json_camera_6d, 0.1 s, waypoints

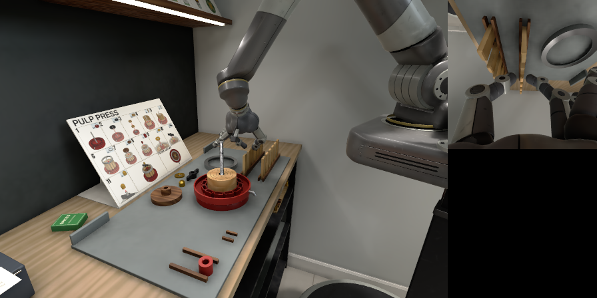R 92 -15 918, 24 62 75, -91 -13 40, 18, tips 0 -24 175, 30 125 157, 0 17 177, -30 119 162. Base. Camera 429, -2 -94 -35
{"arm": {"position": [0.092, -0.015, 0.918], "rotation": [-0.347, 0.773, -0.531, -0.908, -0.134, 0.398], "gripper": 0.018, "thumb": [0.000, -0.024, 0.175], "index": [0.030, 0.125, 0.157], "middle": [0.000, 0.017, 0.177], "ring": [-0.030, 0.119, 0.162]}, "base": [0.000, 0.000, 0.000]}

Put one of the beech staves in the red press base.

{"arm": {"position": [0.092, -0.003, 0.922], "rotation": [-0.347, 0.773, -0.531, -0.908, -0.135, 0.397], "gripper": 0.009, "thumb": [0.000, -0.021, 0.174], "index": [0.030, 0.121, 0.159], "middle": [0.000, 0.013, 0.176], "ring": [-0.030, 0.122, 0.159]}, "base": [0.000, 0.000, 0.000]}
